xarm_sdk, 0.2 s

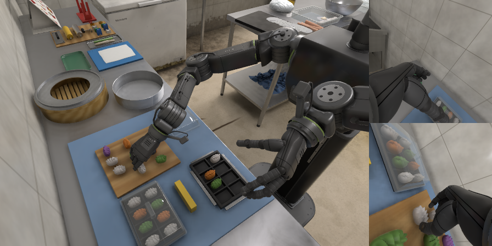R 660 -229 61, 27 -24 -93, 92 37 17, 22, tips 12 15 104, 12 63 105, 6 36 62, -8 34 56, -18 33 50. L 545 59 315, 65 -59 -48, -61 -78 14, 81, tips 13 10 103, 18 -89 104, 3 -90 105, -11 -90 102, -24 -88 86. Camera 772 181 671, -40 -57 -72, -82 57 0
right.set_servo_cartesian([659.7, -228.9, 61.3, 169.7, 18.7, 108.4])
right.set_gripper_position(234)
right.move_thumb(12.2, 15.1, 104.1)
right.move_index(12.3, 63.4, 105.1)
right.move_middle(5.6, 36.4, 61.9)
right.move_ring(-8.1, 33.7, 55.5)
right.move_little(-18.3, 33.1, 49.7)
left.set_servo_cartesian([545.2, 59.0, 315.0, 163.6, -60.2, -23.4])
left.set_gripper_position(850)
left.move_thumb(12.7, 10.3, 103.3)
left.move_index(17.7, -89.0, 104.3)
left.move_middle(3.3, -89.5, 105.3)
left.move_ring(-10.5, -90.1, 102.1)
left.move_little(-23.6, -87.9, 85.7)

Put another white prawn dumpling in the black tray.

right.set_servo_cartesian([659.3, -228.3, 48.6, 169.6, 18.7, 108.4])
right.set_gripper_position(236)
right.move_thumb(12.3, 14.7, 104.1)
right.move_index(12.3, 63.5, 105.1)
right.move_middle(5.5, 36.2, 61.7)
right.move_ring(-8.1, 34.1, 55.2)
right.move_little(-18.2, 33.1, 49.7)
left.set_servo_cartesian([545.2, 58.9, 315.0, 163.6, -60.3, -23.4])
